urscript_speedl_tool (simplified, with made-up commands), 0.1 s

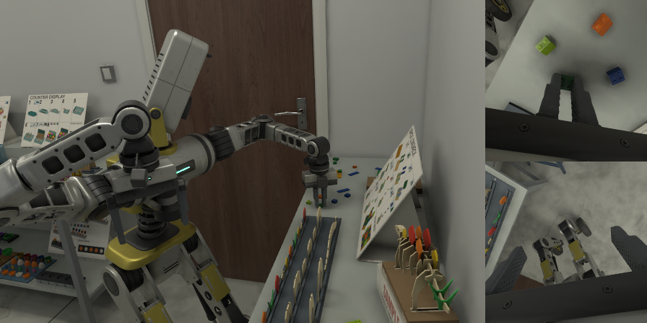R -203 353 653, 0 100 0, -90 0 -43, 110. L 212 634 1242, 0 100 0, 100 0 8, 15. Base. Camera 651, -3 34 94, 100 10 0

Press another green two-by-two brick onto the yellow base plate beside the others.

right: speedl(in_tool([0.000, 0.000, 0.000, 0.00, 0.00, 0.00]), a=5)
right: rq_move(0)
left: speedl(in_tool([0.050, 0.027, -0.090, 0.00, 0.00, 0.09]), a=5)
left: rq_move(254)
set_base([0.000, 0.000, 0.00])
